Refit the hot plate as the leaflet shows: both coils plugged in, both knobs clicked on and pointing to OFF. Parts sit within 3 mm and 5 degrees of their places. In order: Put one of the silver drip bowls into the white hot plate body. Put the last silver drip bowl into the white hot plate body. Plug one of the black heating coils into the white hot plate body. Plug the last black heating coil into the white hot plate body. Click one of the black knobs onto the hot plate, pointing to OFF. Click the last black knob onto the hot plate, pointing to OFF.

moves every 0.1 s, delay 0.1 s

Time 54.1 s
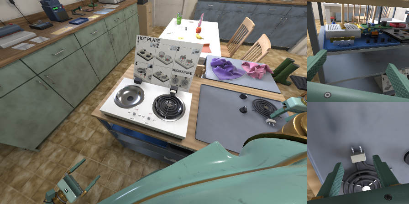C553 R661621313499600500405499531054e633533255 L416664262558513580578517440110e420608177 E476553

hold
R501511503
R502522507500501499500
R502522507
R501517503
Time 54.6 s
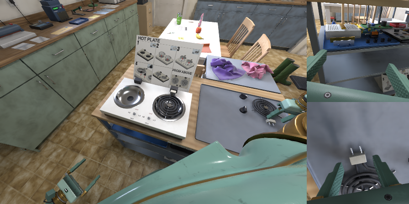C553 R662628315500600500405500532054e633536260 L416664262558513580578517440110e419608177 E476553

R500514500
R500512500
R500507500
hold
R500500499
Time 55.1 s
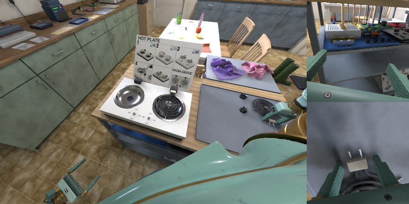C553 R662633315500600500405500532054e633538262 L416664262558513580578517440110e420608177 E476553

hold
R500500500500500500460
R500500500500500500460
R500499500500500500463
hold
